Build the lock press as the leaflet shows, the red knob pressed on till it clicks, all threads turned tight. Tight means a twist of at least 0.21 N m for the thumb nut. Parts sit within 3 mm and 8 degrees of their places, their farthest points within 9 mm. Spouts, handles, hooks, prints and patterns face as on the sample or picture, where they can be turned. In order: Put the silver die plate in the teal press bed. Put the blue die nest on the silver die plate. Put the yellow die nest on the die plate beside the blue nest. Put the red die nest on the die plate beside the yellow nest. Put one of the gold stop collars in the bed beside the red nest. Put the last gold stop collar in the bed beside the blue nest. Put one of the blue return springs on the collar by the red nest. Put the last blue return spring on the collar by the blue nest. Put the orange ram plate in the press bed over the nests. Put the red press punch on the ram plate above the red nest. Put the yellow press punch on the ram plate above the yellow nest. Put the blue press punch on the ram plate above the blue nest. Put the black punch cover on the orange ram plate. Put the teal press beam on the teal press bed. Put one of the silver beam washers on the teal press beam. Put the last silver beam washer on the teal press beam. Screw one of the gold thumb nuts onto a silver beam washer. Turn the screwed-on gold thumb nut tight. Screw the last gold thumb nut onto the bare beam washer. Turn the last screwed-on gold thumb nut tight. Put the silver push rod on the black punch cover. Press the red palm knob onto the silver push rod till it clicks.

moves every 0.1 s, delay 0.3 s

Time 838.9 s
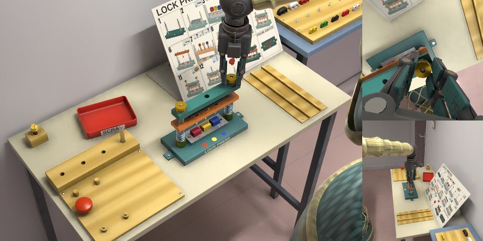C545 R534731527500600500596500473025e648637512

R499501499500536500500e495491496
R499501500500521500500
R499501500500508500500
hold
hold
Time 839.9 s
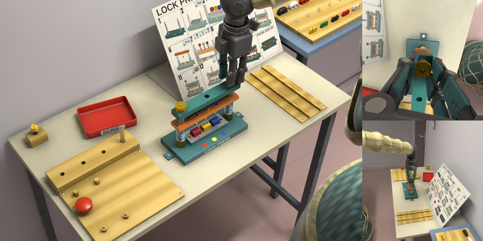C545 R534731527499600500545500411038e645631510

R500500499500479500500
R500500499500465500500
R500499500500455500500
R500500500500450500500e505517507
R499500500500449500500
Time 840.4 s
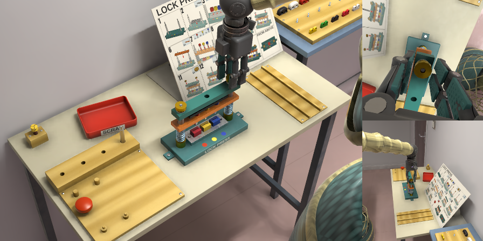C545 R533731527499600500570500428037e646633511

R500500499499448500500
R500500499499449500500
R500500499500448500500
R499500500500448500500
R499499500500449500500e503512504
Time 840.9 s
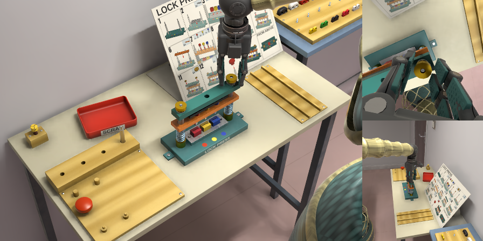C545 R534731527500600499597500526037e649641514

R500500499500448500500
R500500499499448500500
R500500500499448500500
R499500500500448500500
R499499499500448500500e503511503
